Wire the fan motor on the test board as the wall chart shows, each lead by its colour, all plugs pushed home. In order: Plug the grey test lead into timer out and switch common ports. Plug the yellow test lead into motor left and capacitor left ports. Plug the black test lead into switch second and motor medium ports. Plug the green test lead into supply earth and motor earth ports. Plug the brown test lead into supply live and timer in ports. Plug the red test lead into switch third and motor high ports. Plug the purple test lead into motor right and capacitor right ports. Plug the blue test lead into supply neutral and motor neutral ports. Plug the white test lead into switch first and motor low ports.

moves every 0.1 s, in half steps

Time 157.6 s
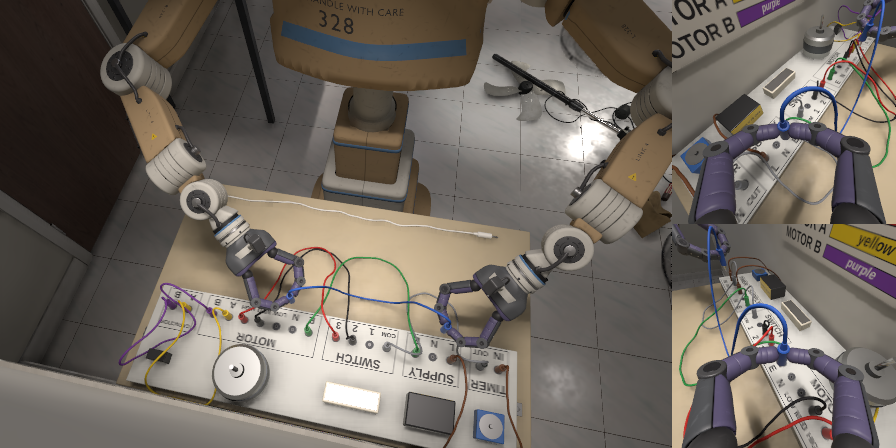C563 R472684306561550438431493427006t500487631i500510630e403637399 L539684293428556460453502588007t500512630i500489631e621623365

R492514479 L492512479
R487532461 L487530461e447538481
R489550468 L489550468t500489493i500516491e447550486
R494558486t500512492i500482488 L497560486t500487491i500519488
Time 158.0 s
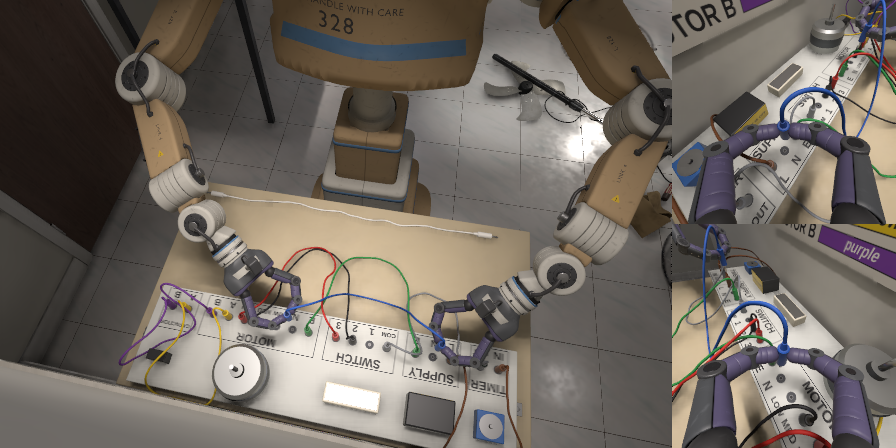C563 R470693300561550439432494427006t500487631i500510630e410638395 L537692286427556461453501588007t500512630i500489631e613629362

R497542500t500514491i500480486 L500542500t500488492i500518489
R499518504t500510493i500484490 L499520504t500490493i500515491
R499506504t500510494i500485491 Lt500490494i500514492
hold
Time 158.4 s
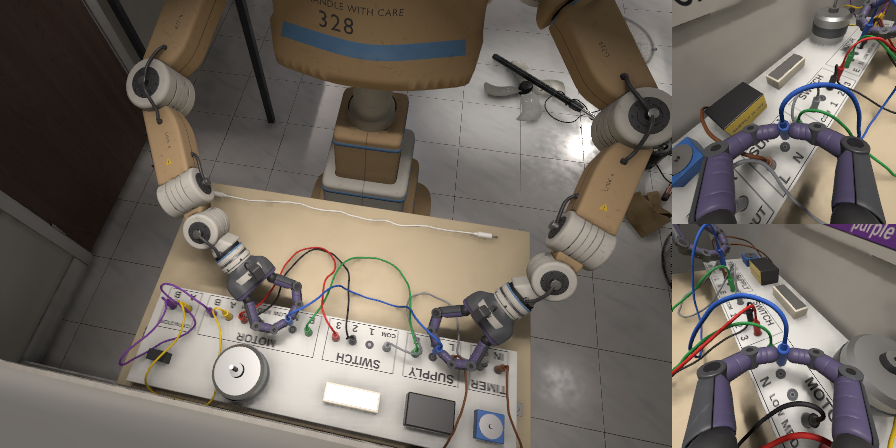C563 R470697299561550438432494427006t500487631i500510630e413642395 L537697286427556460453502588007t500512630i500489631e610633362

L499496501i500515491
hold
hold
hold
R497514503497500497500 L501512501500500494500
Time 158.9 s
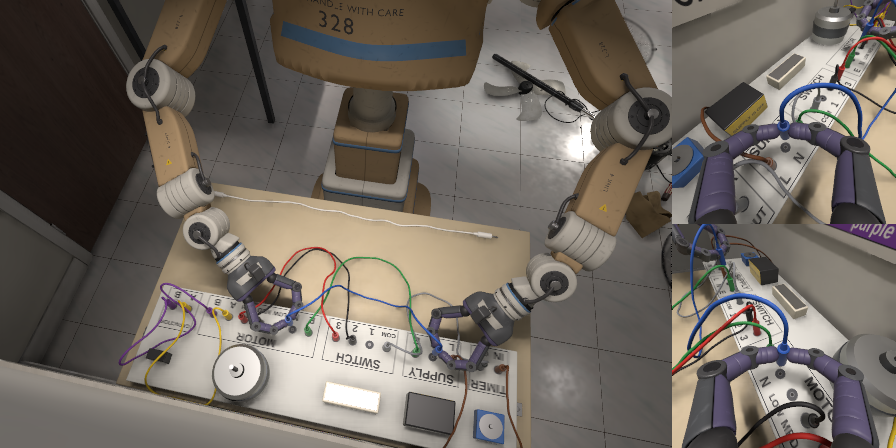C563 R470697299561550438431494427006t500487631i500510630e414642395 L537697286428556460453502588007t500512630i500489631e610633362

R496528502496500496500 L503528503500500492500
R496528502 L500530503501500493500
R500522503499500499500 L500524503t500488492i500518488
R500516503 L500518506t500486491i500521486
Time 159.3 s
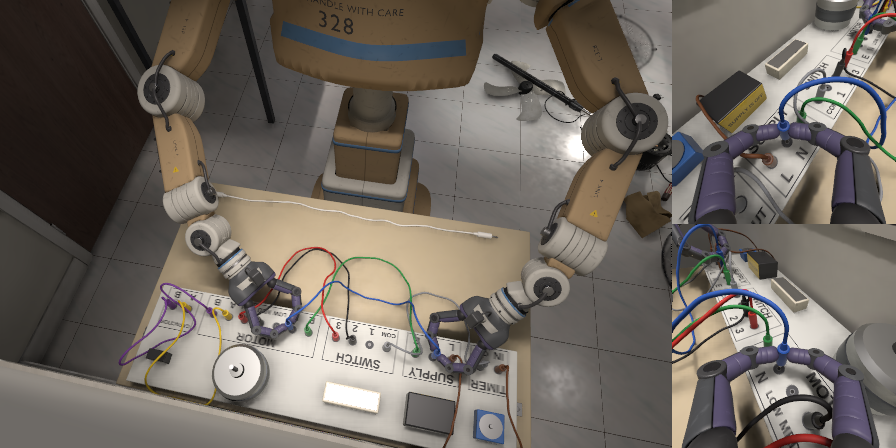C563 R470704299562547437431494427006t500487631i500510630e418645395 L537703285430560461453504588007t500512630i500489631e606635361

R502510504 L502512504t500484489i500524483
R500508506 L500508503t500483488i500526481
R499508504t500511493i500483490 L499506504t500481486i500528478
R499504504t500513491i500481487 Lt500480485i500529477
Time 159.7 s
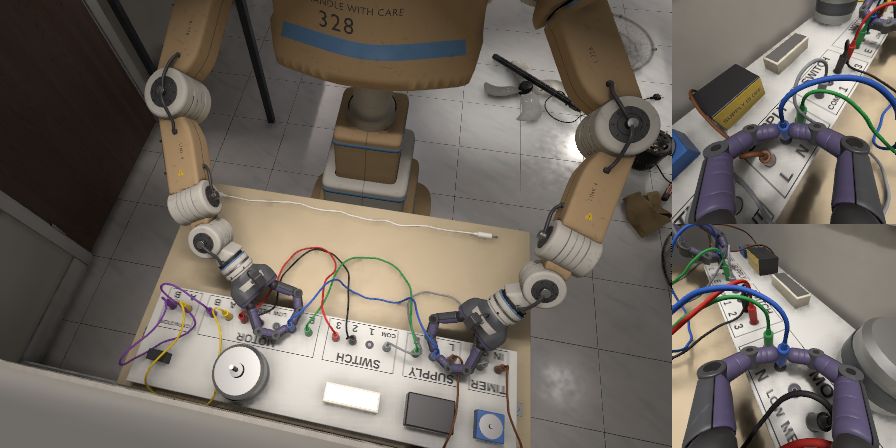C563 R470706299562547437432493427006t500487631i500510630e420646394 L537706286430560461453504588007t500512630i500488631e605637361

R499500504500502500500t500515490i500478485 L500500503
Rt500517488i500476482
Rt500519487i500473480
Rt500520485i500471477
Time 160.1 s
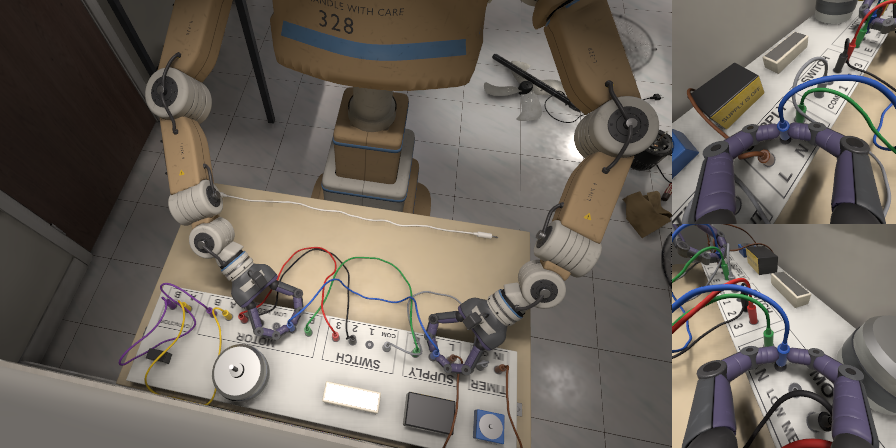C563 R470706299561547437431493428006t500487631i500510630e420646394 L537706286430560461453504588007t500512630i500488631e605637361

R497504503503500503500 L503504503
R496510504506500505500 L503510503
R496516507509500508500 L503516503
R495520506510502510500 L504520504
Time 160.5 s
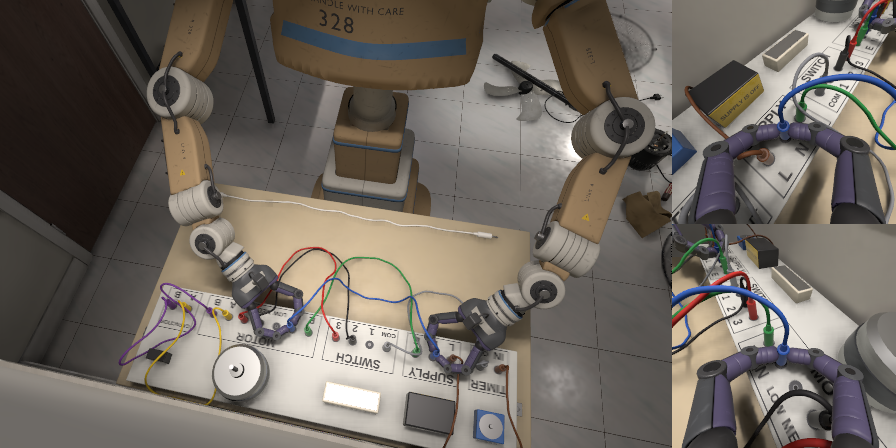C563 R470708299560552439432493427006t500487631i500510630e422645393 L537708286430559461453504588007t500512630i500488631e604638361

R495518506507502507500 L504518504
R493522507504500504500 L504522504
R493528507 L504526504
R493530507 L504526504
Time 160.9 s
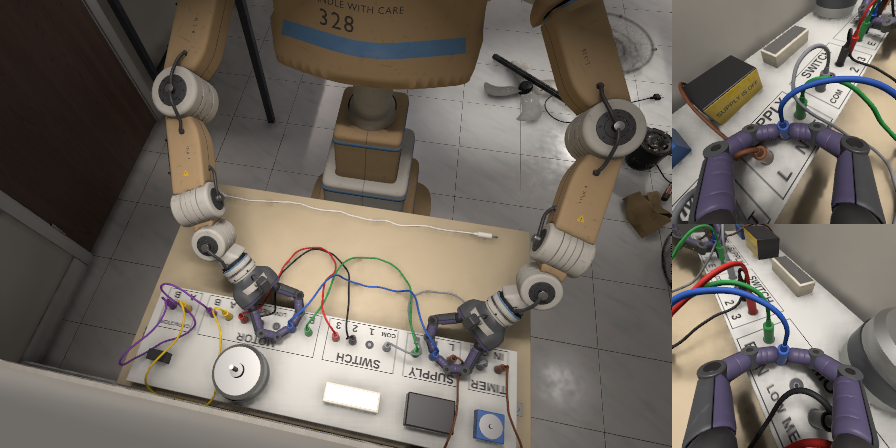C563 R470710299558555440432493427007t500487631i500510630e425644391 L537710286430559460454504588007t500512630i500488631e602639362

L504520504
hold
hold
hold
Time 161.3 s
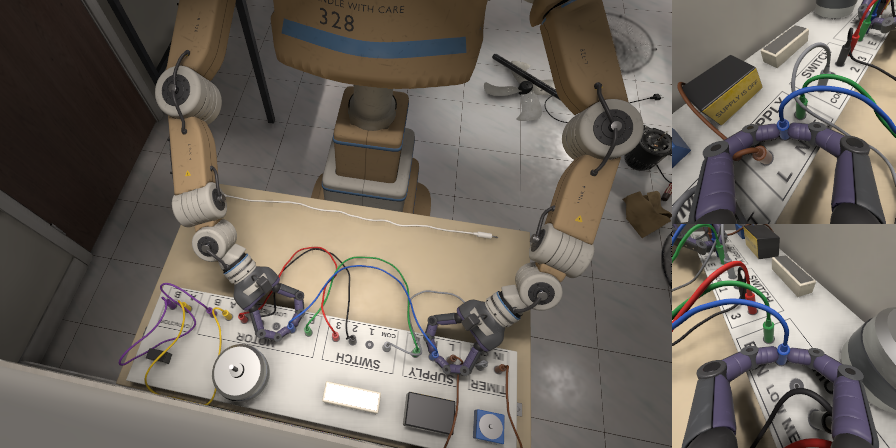C563 R470710299558555440432493427007t500487631i500510630e426644391 L537710286430559460453504588007t500512630i500488631e601640362

R497508506t500519486i500474480 L502508504t500482487i500527480
R499496504t500510493i500486490 L499496504501500499500t500492494i500515490
R499492504t500498498i500502498 L499494504t500503499i500499498
Rt500494500i500508500 L499490504499504501500t500507501i500493500
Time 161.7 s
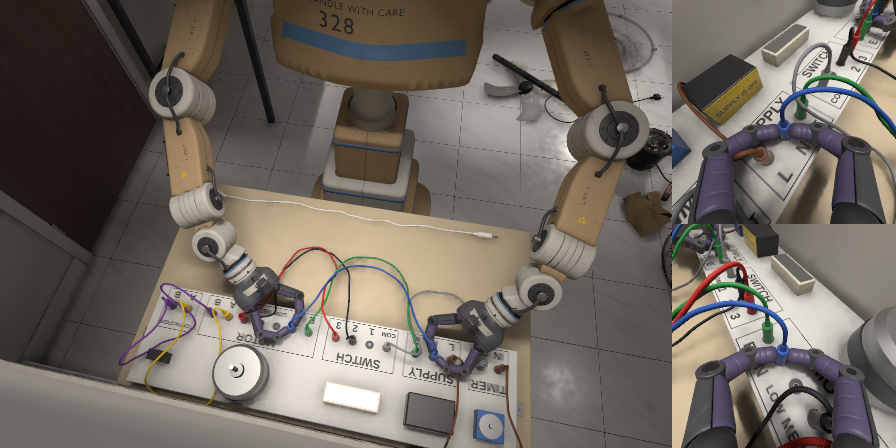C563 R470710299557557441432494427009t500485630i500511629e423644391 L537710286430560461454504589009t500514629i500488630e603639362

R497482509t500494500i500510501 L499482507499514501500t500508501i500491501
R495470512t500495500i500510502 L502470507500524500500i500492501
R492456514t500499500 L505456507500532500500t500502500i500494501
R487444517i500501501e454472509 L507442510500536500500t500499499i500498500
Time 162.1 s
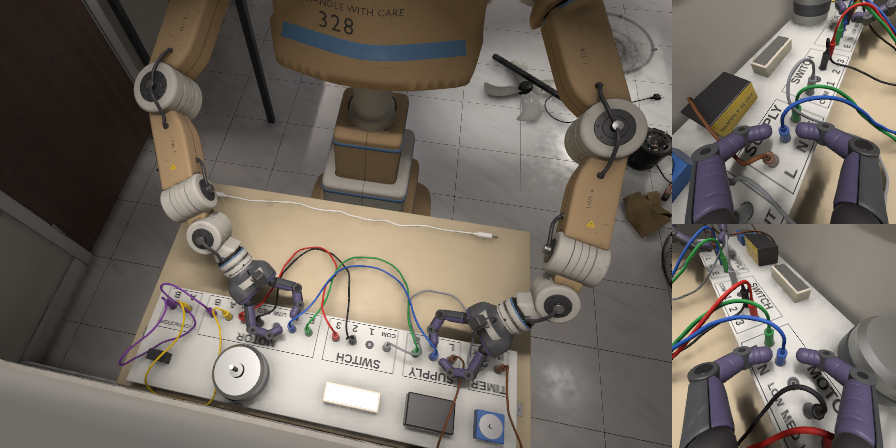C563 R468703300557556440431493428024t500480630i500521631e417643394 L538703287424559475472504596024t500520631i500479631e599635359

R481432523 L512428514500534500500i500501500
R476426532501498501500i500498500 L518420516500528497500i500502500
R464426548511492518500 L528424529499520480500i500502500
R453436560518486533500 L536436541499514463500
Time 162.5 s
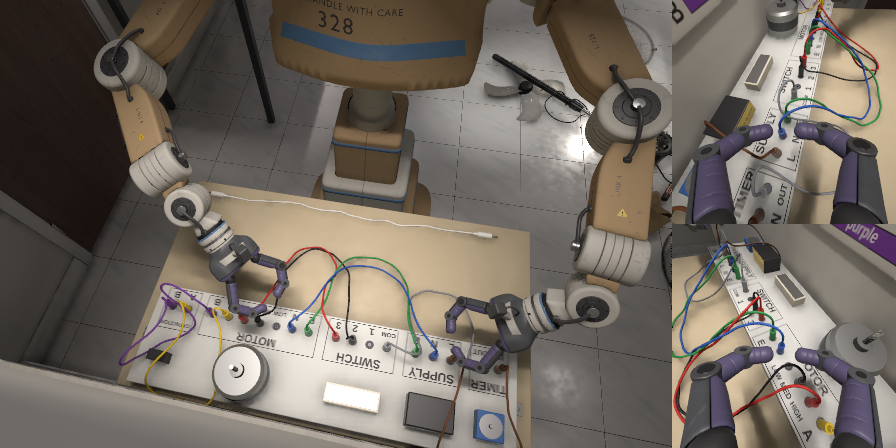C563 R461688308554564445434490425022t500481630i500519631e403633397 L543688290426567488490507599021t500519630i500481631e600623356

R466460542512490525500 L528462534499508472500
R487486517 L512486517
R497498503503498503500 L500498506503502497500
hold
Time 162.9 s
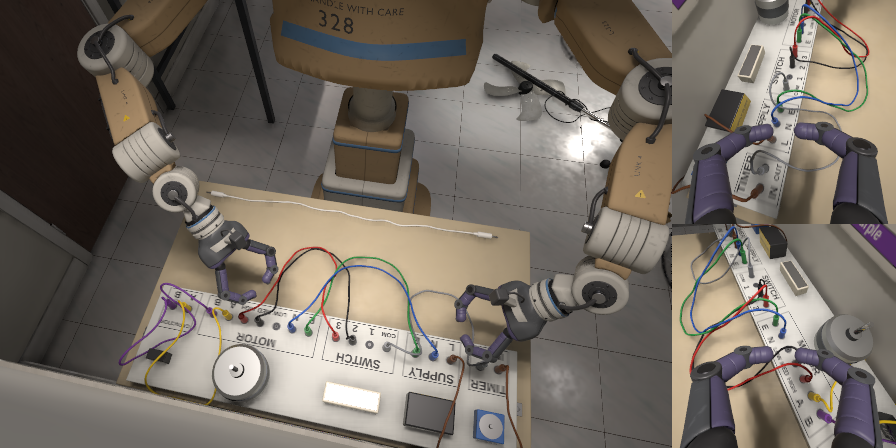C563 R458685312550570449438488423021t500481630i500519631e400626398 L545686293432573490493507600021t500519630i500481631e604615356

hold
R502496504
hold
L503496506
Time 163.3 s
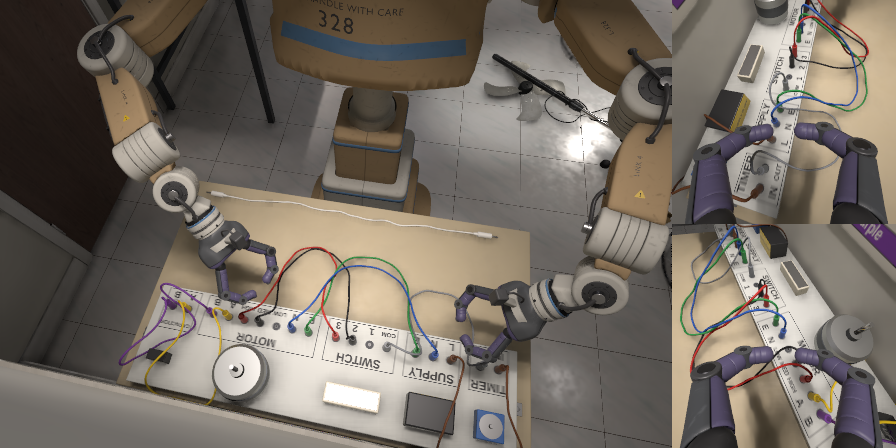C563 R458685312550570449438488423021t500481630i500519631e400626397 L545686293432573490493507600021t500519630i500481631e604615356

L503496506
hold
hold
B496500500
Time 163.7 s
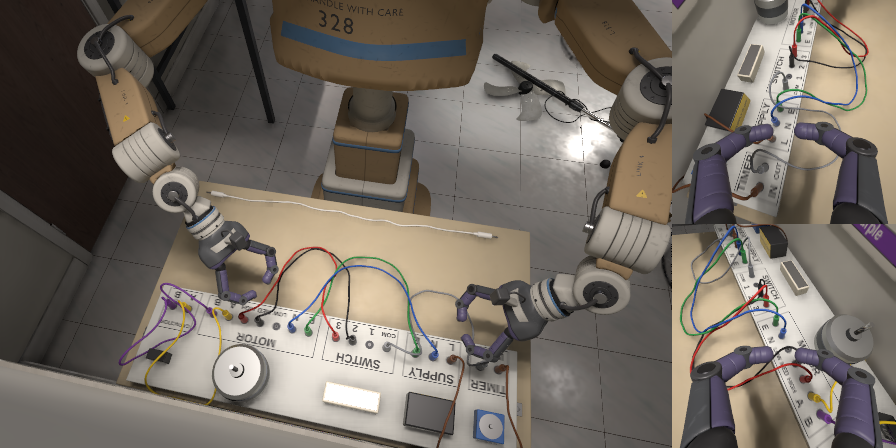C563 R458685312550570449438488423021t500481630i500519631e400626397 L546686293432573490493507600021t500519630i500481631e605614356

B483500500
B469501499
B462501499
B465500500
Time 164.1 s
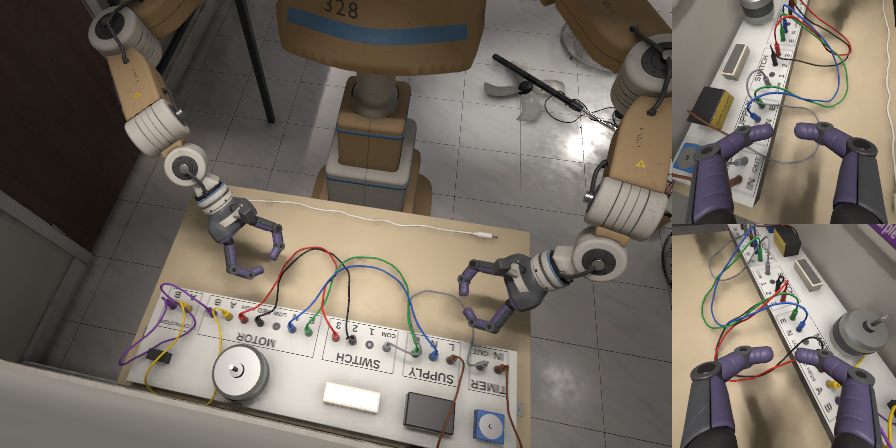C563 R461685326550570449438488423021t500481630i500519631e401626409 L549685307432573490493507600021t500519630i500481631e608614367

B476500500
hold
hold
hold
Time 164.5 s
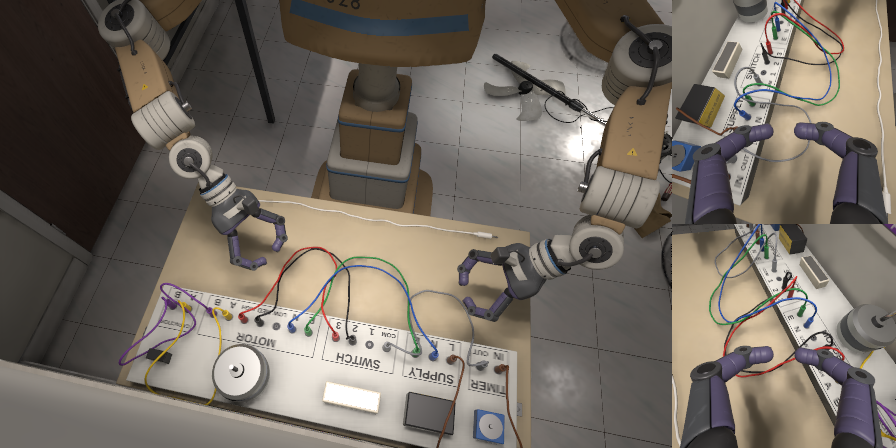C563 R462686328550570450438489423021t500481630i500519631e404626414 L549686309432573491493506600021t500519630i500481631e607615372

hold
hold
hold
hold
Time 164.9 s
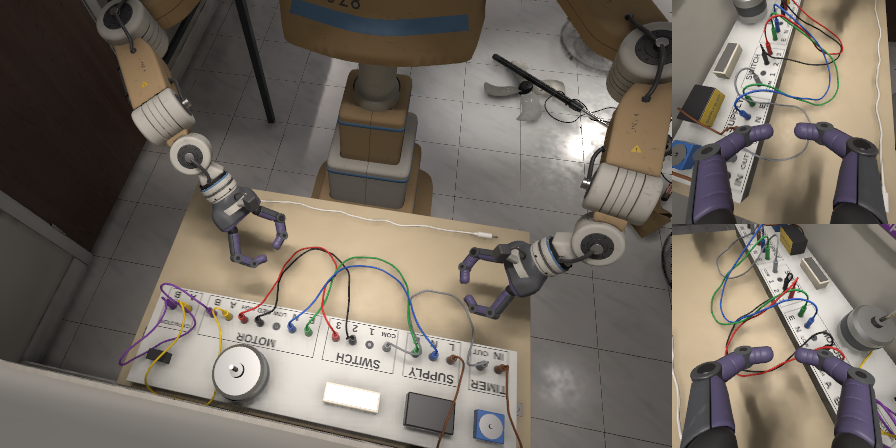C563 R462685329550570449438488423021t500481630i500519631e403626414 L549685311432573490493507600021t500519630i500481631e608614373

hold
hold
hold
R475502539509494519500 L515500533498504479500
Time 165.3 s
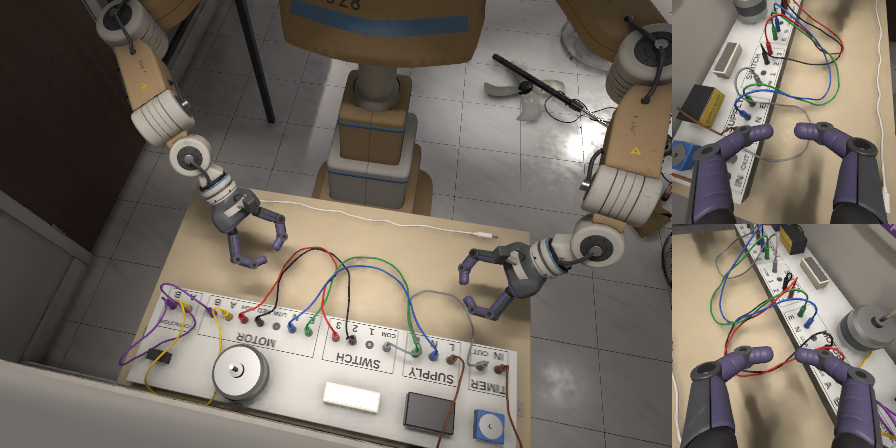C563 R461686330549571450438488422021t500481630i500519631e403626414 L550686311434574491494507600021t500519630i500481631e608614373

R449508573518486539500 L531508561497508459500
R440508586523484546500 L538512574495512452500
R438512587524484547500 L537514572495512449500
R438516584524484547500 L535516571497512448500
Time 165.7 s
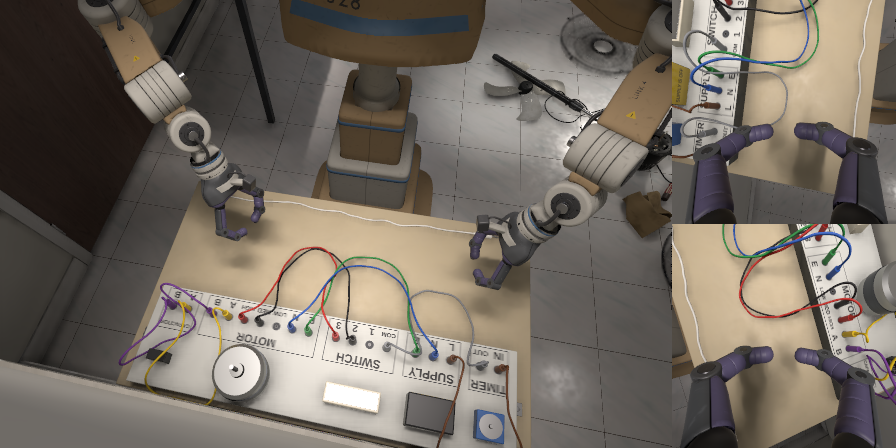C563 R448689347527590467453482414021t500481630i500519631e400618415 L558689325463592492505511599021t500519630i500481631e614606375

R441518581524484547500 L535518568497510451500e476466494
R441522584526482549500e519466479 L535522571498510449500
R442524586524482547500 L534524569498512449500
R442526583524484547500e529458475 L535528568497512448500
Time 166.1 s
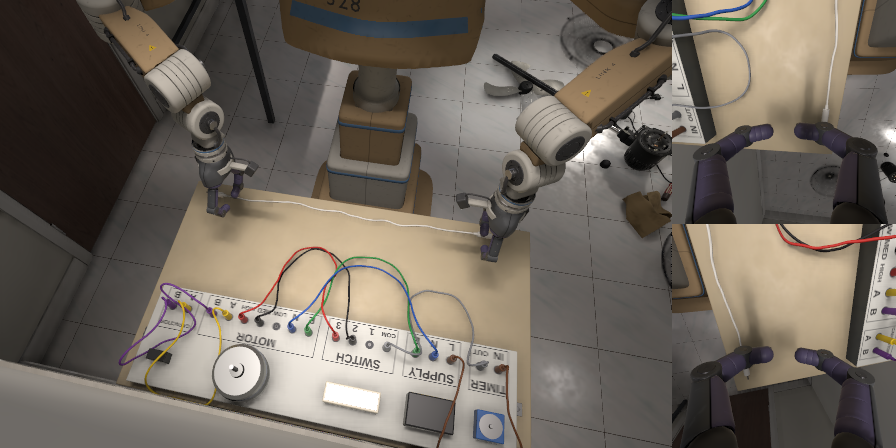C563 R434695365497599484470484406021t500481630i500519631e401612414 L566695340498600491517509598021t500519630i500481631e609601373

R442530583526484549500e544452467 L534532567495510449500
R444536581525484550500e555464461 L532540562495510449500
R446544578523484549500e568486456 L529548557495510449500
R454552564521486544500e573520456 L520552546497510453500
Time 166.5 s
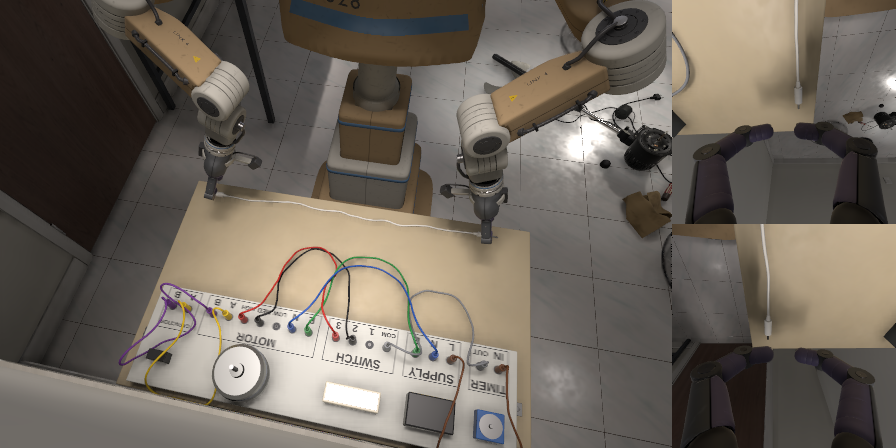C563 R421703382464593498486492401021t500481630i500519631e411604407 L574704352533593486527504596021t500519630i500481631e592603369

R468558549521488539500 L513552533497510459500
R483544530514490526500 L508538521497506470500
R494520516506494514500 L503518511498504485500
R499506510502498507500
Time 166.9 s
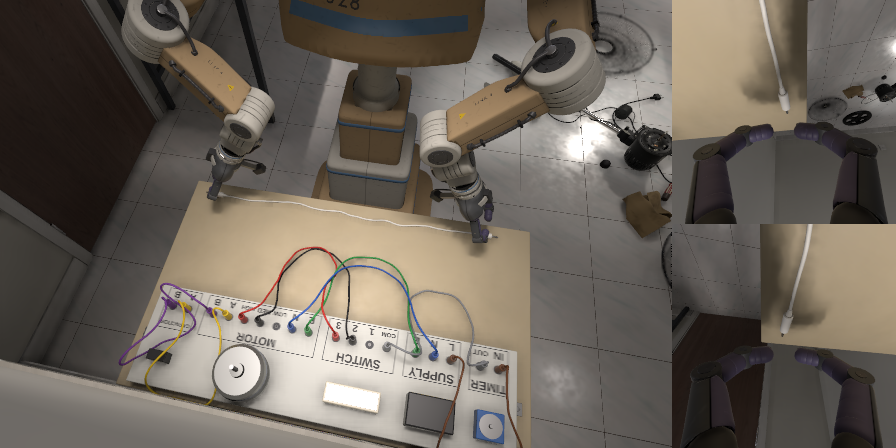C563 R417712387449586503493499400021t500481630i500519631e422613401 L575712355548586484532500595021t500519630i500481631e577613370

L502500504499500499500
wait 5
L501498501
hold
L501498501
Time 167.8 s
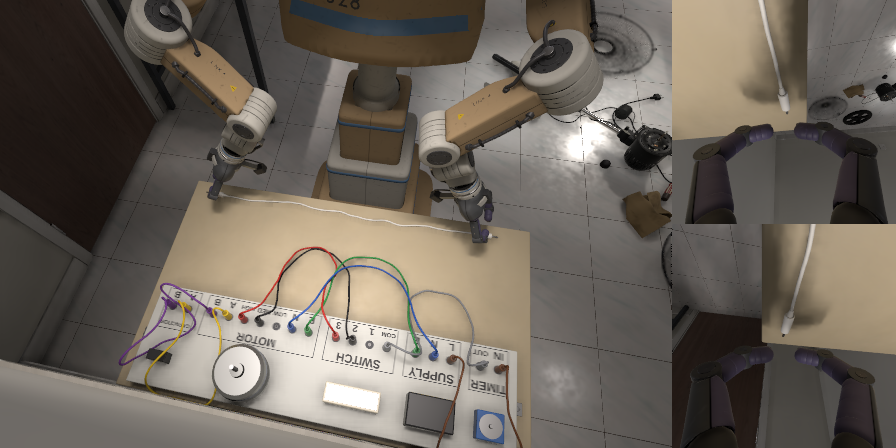C563 R417712387448586503493499400021t500481630i500519631e423613401 L575712355549586483532501595021t500519630i500481631e576614370

hold
hold
R501522499503500508500 L499522504497500492500
R504546496502498515500 L497546506495500485500
R504548496501498517500 L497548503495500485500
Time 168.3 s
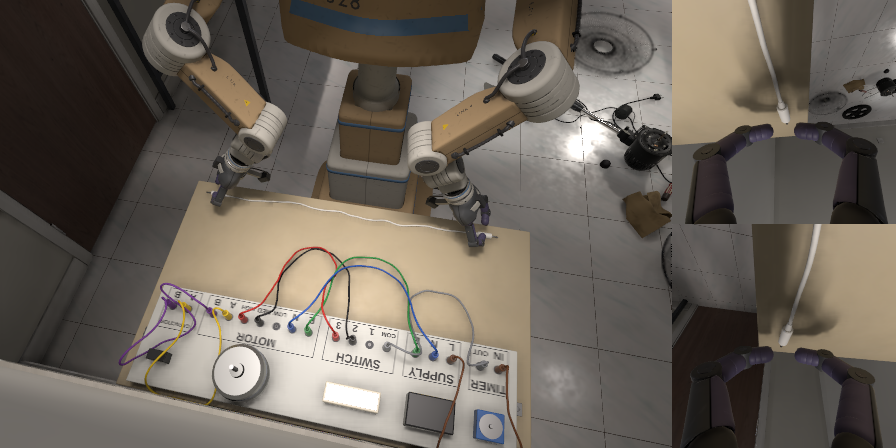C563 R417718386442582504493500400021t500481630i500519631e428619400 L575719356555582482531500595021t500519630i500481631e571620371

R503538500501500514500 L497536503495500487500
R503526503 L500524503
R503514503 L502516504
R500506503
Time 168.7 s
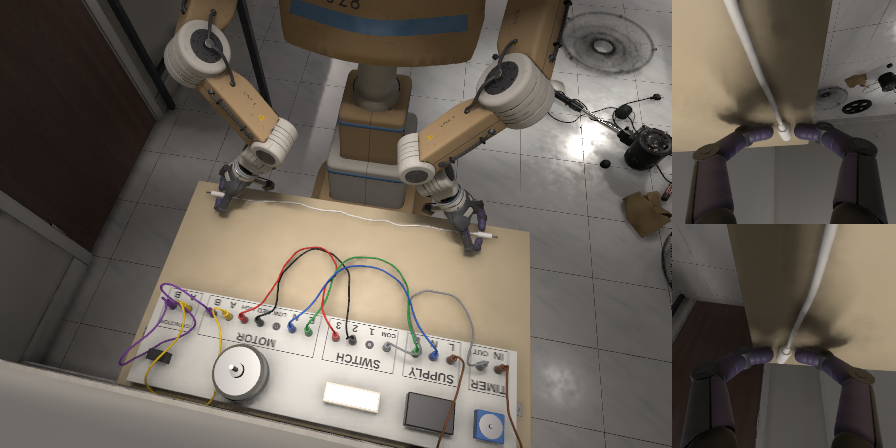C563 R417723386438579504493500400021t500481630i500519631e435626400 L575723356559579481531500595021t500519629i500481630e565627374

L500502503
L500502503500500500500t500501501
Ri500499500
Lt500499500i500504499
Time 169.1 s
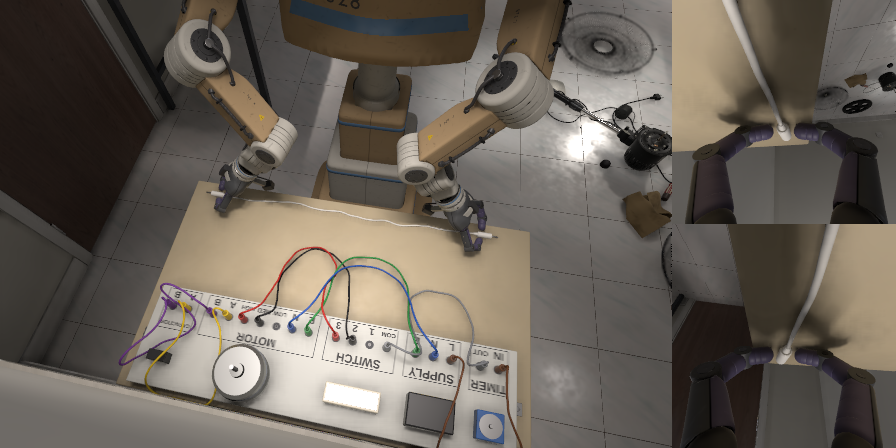C563 R417723386438579504493500400021t500481630i500519630e435626400 L575723356559579481531500595021t500519629i500481630e565627374

L500502503t500497499i500507498
Lt500496498i500508497
Lt500497499i500505498
Lt500503502i500495502
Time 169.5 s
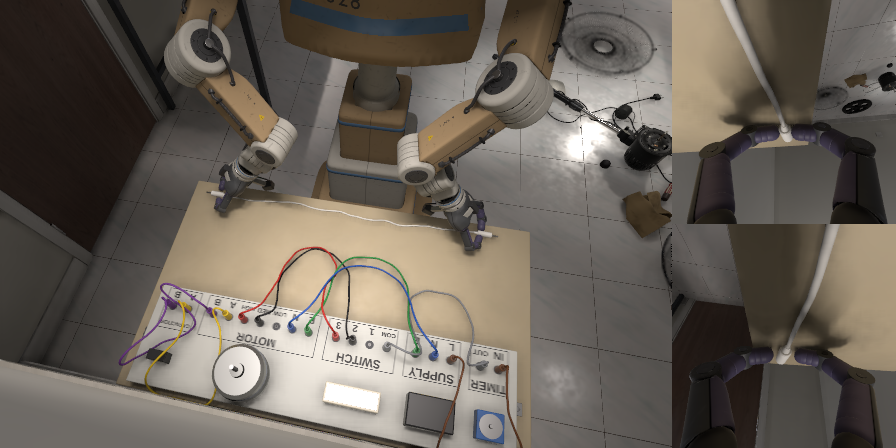C563 R417723386438579504493500400021t500481630i500519630e434626400 L575724356559579481531500595011t500516627i500488628e565627374

Ri500499501 Lt500504503i500493503
Lt500505503i500493503
Rt500500501 L500500503t500505504i500494503
Li500494503
